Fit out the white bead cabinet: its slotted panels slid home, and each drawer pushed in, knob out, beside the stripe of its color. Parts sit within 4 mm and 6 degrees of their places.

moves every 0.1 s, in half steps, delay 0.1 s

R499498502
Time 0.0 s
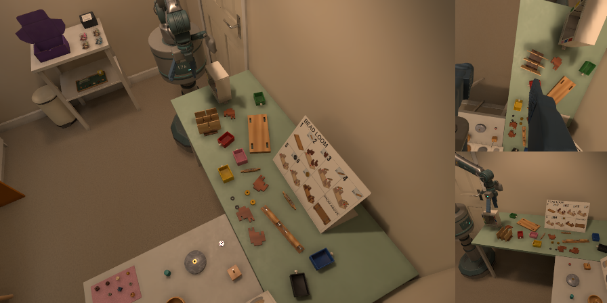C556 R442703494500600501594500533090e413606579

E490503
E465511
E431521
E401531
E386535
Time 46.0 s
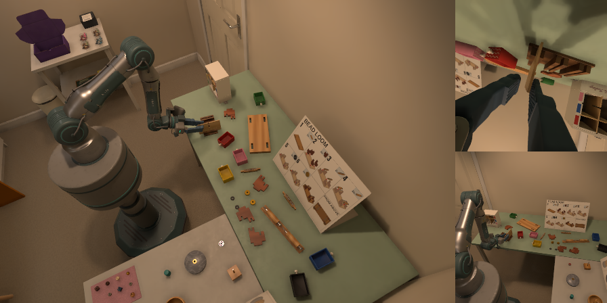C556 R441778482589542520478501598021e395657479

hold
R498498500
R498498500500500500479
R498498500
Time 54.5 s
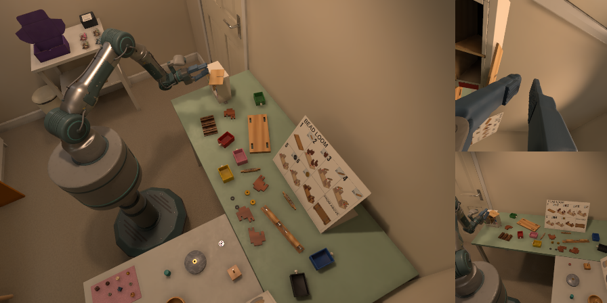C556 R450734547598483511482402503020e368658503

R459580455508534531500
R476548472506520518500
R489518488
hold
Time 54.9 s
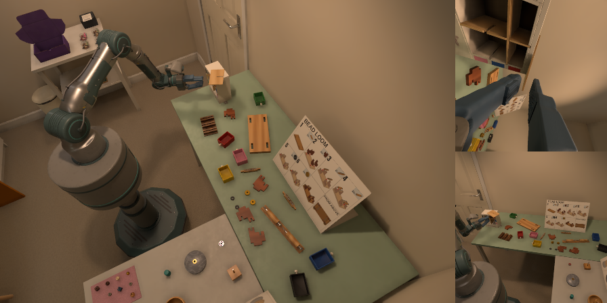C556 R443747540600499492499400501020e361661508

hold
hold
R525500492500500502500
R551502486500500504500
R563502483
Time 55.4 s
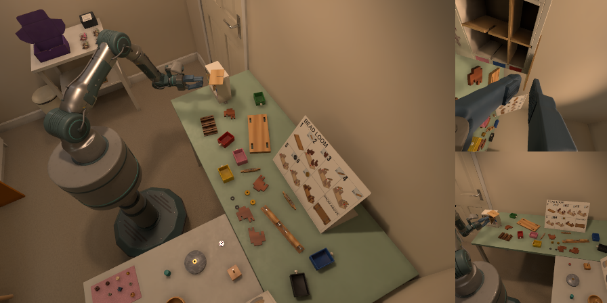C556 R444748539600500492500400501020e361662508

R553502489
R540504493
R528504496
R516502497
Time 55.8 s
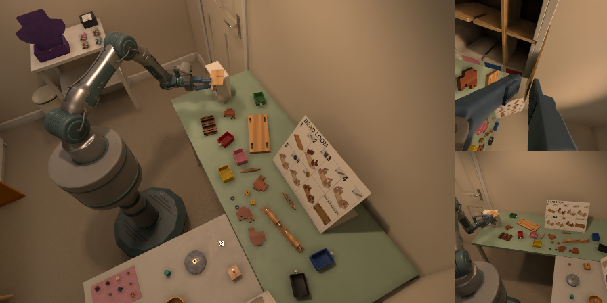C556 R455749537600501491501400501020e368663505

hold
hold
R498498498500500500480
hold
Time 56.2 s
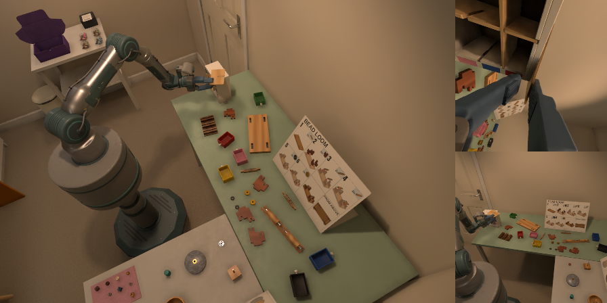C556 R457750537600501491501400501020e370664504

hold
hold
hold
hold
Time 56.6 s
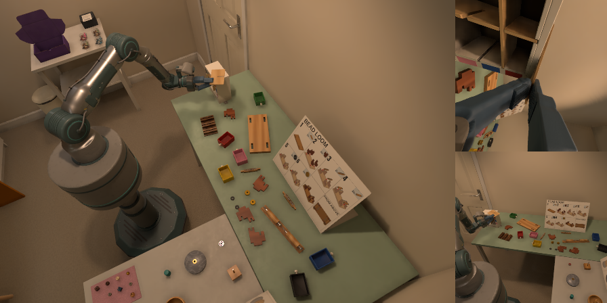C556 R457750537600501491501400501003e370664504

R496496498
R480484500
R464474501
R468474501
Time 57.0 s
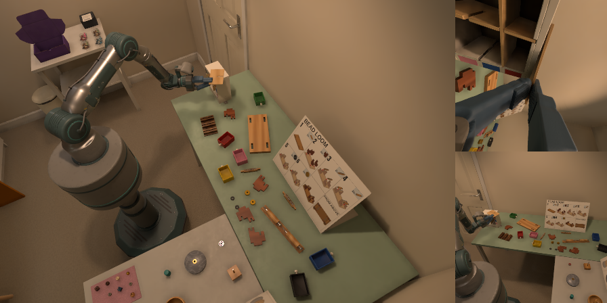C556 R456749537600501491501400501003e369663505

hold
hold
R502498498500500500500
hold
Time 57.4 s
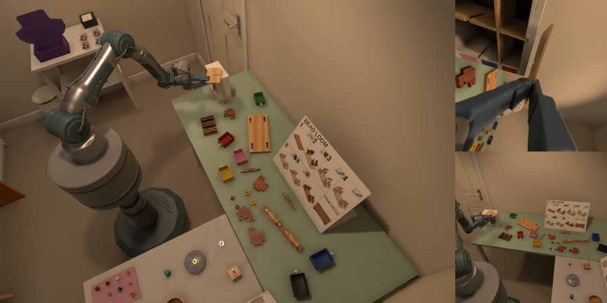C556 R452746538600501491501400501003e366660505

R483494491504492498500
R454490480507476493500
R428494471509462489500
R418508465506452488500
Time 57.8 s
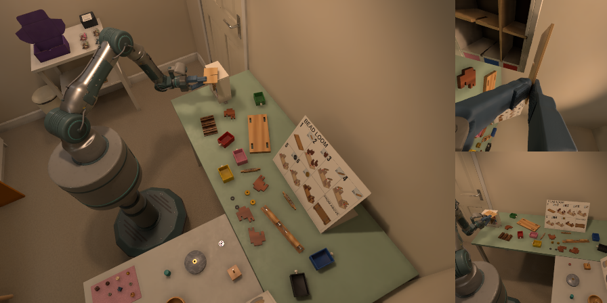C556 R447745535600499502499400498003e365657504

R427536475501452490500
R451562493497458493500
R478584513497470497500
R500598527495480503500
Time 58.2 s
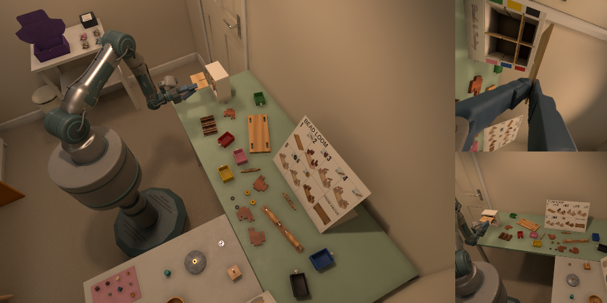C556 R434754532595494532495400496003e367661504

R512596532496486505500
R513582527496490505500
R508556516497492503500
R504526506
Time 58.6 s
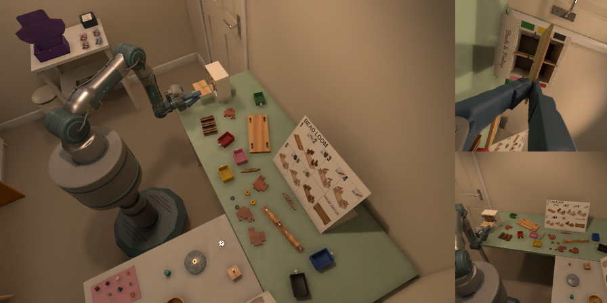C556 R436772538592496540497400498003e372678506

R500504500
hold
hold
R507498503
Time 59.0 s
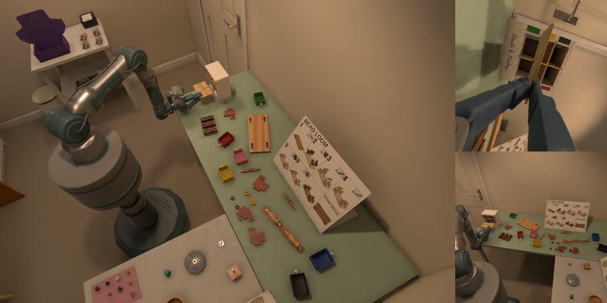C556 R436774539591497541497400499003e373680506

R516498507
R523498508500502500500
R521498507
hold
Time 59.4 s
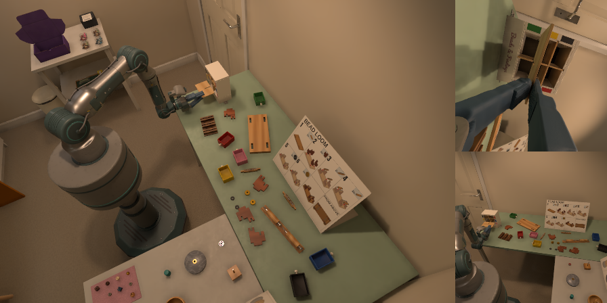C556 R439774540591497540497400499003e374681505

R504496502
hold
hold
R499498497
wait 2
R499498497
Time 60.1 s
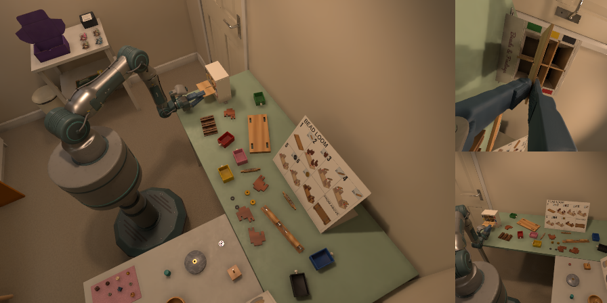C556 R441774541592497540498400499003e375681505

hold
hold
R499498497
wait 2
R504496502
R507496503501500498500
R513496506
R514498504
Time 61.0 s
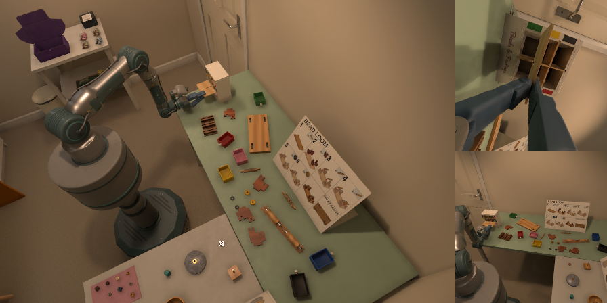C556 R441774541592497540497400499003e375681505

R510498502
hold
hold
R510496502
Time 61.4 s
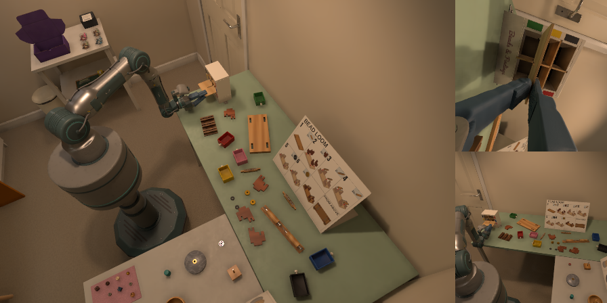C556 R443774542591496540497400499003e376682504

R518496508499500502500
R529496513
R535496515
R539498515
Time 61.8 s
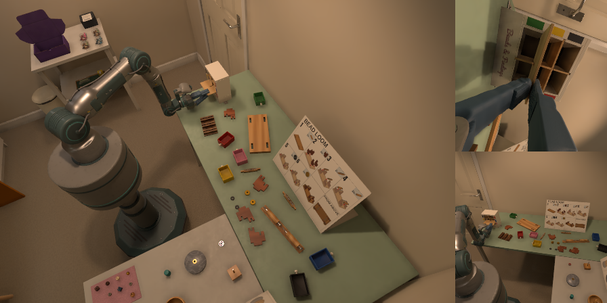C556 R448774544592497540497400499003e377682503

R541498516
R541496516
R537496514
R530496511
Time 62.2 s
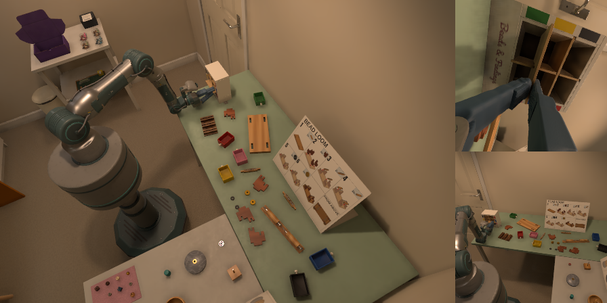C556 R456774548592497540497400499003e380683501

R523498508
hold
hold
hold
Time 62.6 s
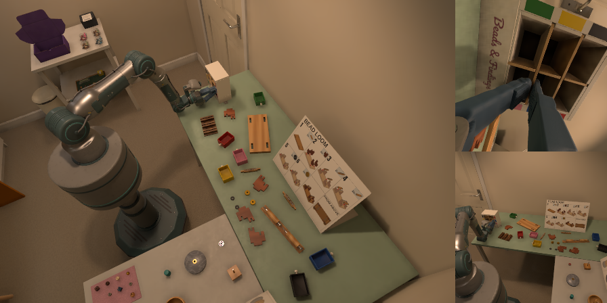C556 R460774550591497540498400499003e382685500

R503496499500500500512
hold
hold
hold
R496494498
